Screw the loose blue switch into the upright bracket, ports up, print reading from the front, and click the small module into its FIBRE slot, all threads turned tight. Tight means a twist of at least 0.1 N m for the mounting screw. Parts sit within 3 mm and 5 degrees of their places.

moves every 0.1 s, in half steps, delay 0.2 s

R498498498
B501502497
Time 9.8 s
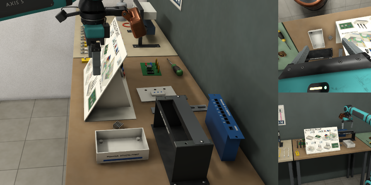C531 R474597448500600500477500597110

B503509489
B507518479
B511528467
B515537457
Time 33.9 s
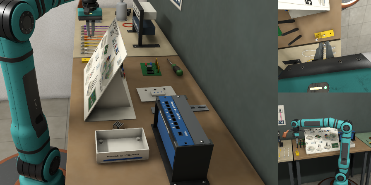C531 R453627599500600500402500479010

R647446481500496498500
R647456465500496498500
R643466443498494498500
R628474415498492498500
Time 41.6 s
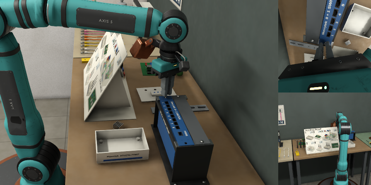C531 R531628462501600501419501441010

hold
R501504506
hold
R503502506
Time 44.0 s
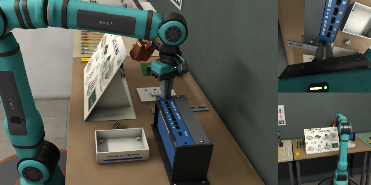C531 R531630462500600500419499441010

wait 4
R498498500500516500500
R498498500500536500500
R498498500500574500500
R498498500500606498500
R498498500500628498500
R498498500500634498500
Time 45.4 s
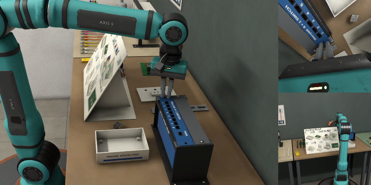C531 R531630462499600500406500533010

R496498500498638498500
R496498500500638498500
R496498500500638498500
R496498500498638498500
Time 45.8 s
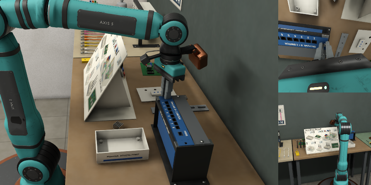C531 R531630462500600500470500596010

R496498500498638500500
R496498500498638500500
R496498502500638500500
R496498502500638500500
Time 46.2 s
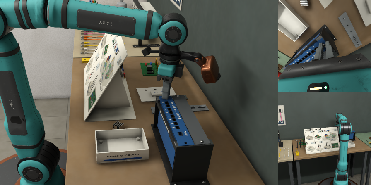C531 R531630462500600500541500591010

R496498502500638500500
R496498502500636500500
R496498502500636500500
R498498502500638500500
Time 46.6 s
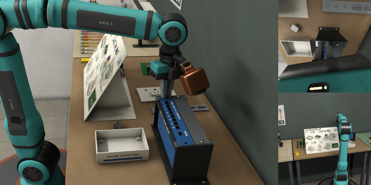C531 R531630462500600500598500521010

R498498502500638500500
R498498502500638500500
R498498502500638500500
R498498502500630500500
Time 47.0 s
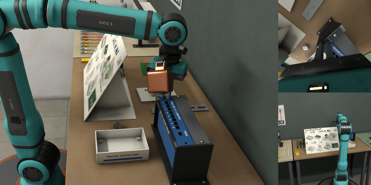C531 R531630462500600500588500452010

R498498502500592500500
R498498502500548500500
hold
hold
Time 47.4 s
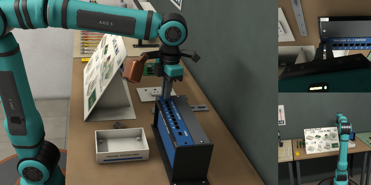C531 R531630462500600499530499405010

hold
R498498502500498500510
R498498502500490500507
R498498500500454500500
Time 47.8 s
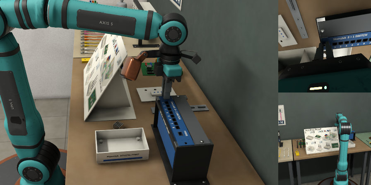C531 R531630462500600499524499403010

R498498498502410500500
R498498498502378500500
R498498500500366500500
R498496502500366500500
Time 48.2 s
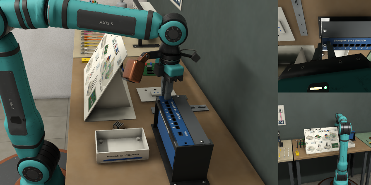C531 R531630462500600500553500415017

R498496502500364500500
R498498500500364500500
R498498500500364500500
R496498500500364500500
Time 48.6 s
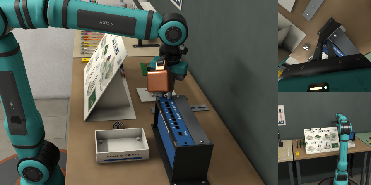C531 R531630462499600500595500470017

R496498500500364500500
R496498500500364500500
R498498500500366500500
R498498500502366500500
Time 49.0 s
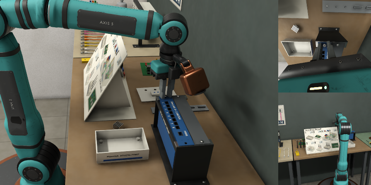C531 R531630462499600499587501549017

R498498500502364500500
R498498498502364500500
R498496500500364500500
R498498500500364500500
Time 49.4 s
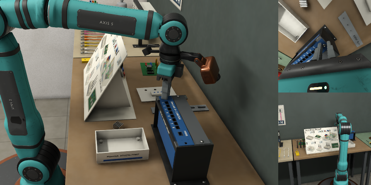C531 R531630462499600499525501597017

R498498500500364500500
R498498498502364502500
R498498498502370502500
R498496498500394502500
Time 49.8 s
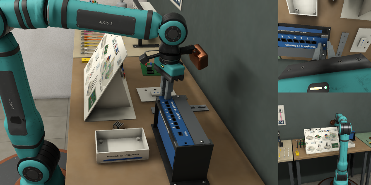C531 R531630462500600499446501584017

R498494500500426500484
R498494500500460500500
R498494500500490500500
R498494500500538500500
